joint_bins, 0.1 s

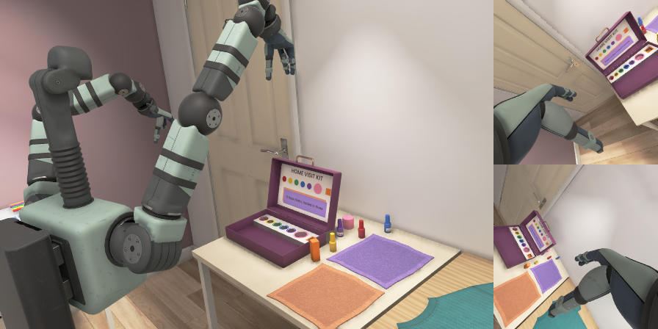R joints 157 12 -4 24 -26 -96 14, 498 -292 682, 0 0 -100, 100 0 0, 81, tips 13 -11 103, 20 89 104, 5 90 105, -9 34 56. L joints 155 27 50 82 69 -26 -40, 542 224 474, 1 4 -100, -100 -1 -1, 81, tips 13 11 103, 20 -89 104, 5 -89 105, -9 -34 56. Torso joints 755. Base. Camera -413 -883 798, 74 60 -30, 59 -80 -11

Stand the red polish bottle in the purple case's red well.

129 128 127 130 126 129 130 255 128 128 128 128 128 128 128 128 128 128 128 128 123 130 114 144 109 144 137 255 128 128 128 128 128 128 128 128 128 128 128 128 128 128 128 128
